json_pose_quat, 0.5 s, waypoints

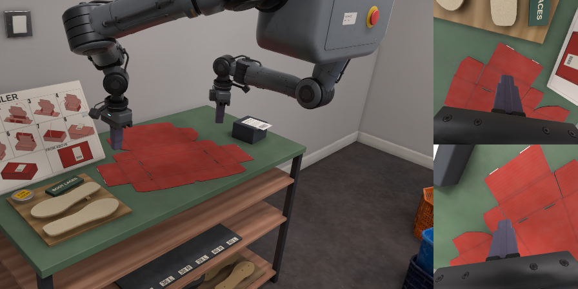R 480 -184 121, 0 0 -100, -82 57 0, 0. L 487 253 124, 2 -1 -100, 100 8 2, 0. Base. Camera -555 872 707, 63 -65 -42, -68 -73 9
{"right": {"position": [0.480, -0.184, 0.121], "rotation": [0.001, 0.466, -0.885, 0.000], "gripper": 0.000}, "left": {"position": [0.487, 0.253, 0.124], "rotation": [0.009, 0.678, 0.735, 0.005], "gripper": 0.000}, "base": [0.000, 0.000, 0.000]}

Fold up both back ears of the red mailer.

{"right": {"position": [0.562, -0.078, 0.196], "rotation": [-0.148, 0.512, -0.846, 0.026]}, "left": {"position": [0.480, 0.263, 0.121], "rotation": [0.000, 0.672, 0.741, 0.002]}}
